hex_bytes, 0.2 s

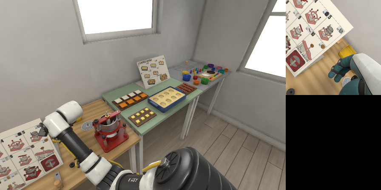R -381 519 400, -1 100 0, -87 0 49, 39, tips 15 20 124, 24 74 125, 6 74 125, -10 40 66, -21 39 60. Base. Camera 747, 0 56 83, 100 0 0

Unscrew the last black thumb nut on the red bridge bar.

6D37DB7C680D800B6E974800800800800800800800800800800800800800800800800800800
